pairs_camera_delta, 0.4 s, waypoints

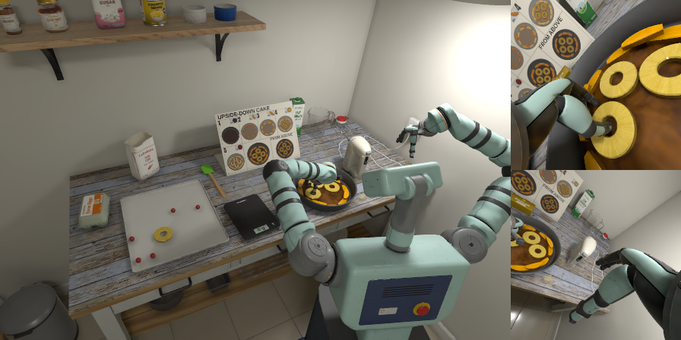R 557 -83 1134, -3 78 62, -9 -62 78, 81, tips 13 -10 103, 18 89 104, 3 90 105. L 253 91 1421, -3 78 62, 43 57 -70, 21, tips 13 -16 105, 13 -63 105, 5 -36 59. Base. Camera 964, 4 -78 -62

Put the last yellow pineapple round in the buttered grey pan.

R: position x=+0 y=+0 z=+0 | L: position x=-9 y=-39 z=-31 rotation rx=+0.0 ry=+0.1 rz=+0.1 grip=-5 thumb thumb_x=+0 thumb_y=-4 thumb_z=+0 index index_x=+0 index_y=+1 index_z=+0 middle middle_x=+0 middle_y=+0 middle_z=+2 | base forward=+0 left=+0 turn_left=+0.0
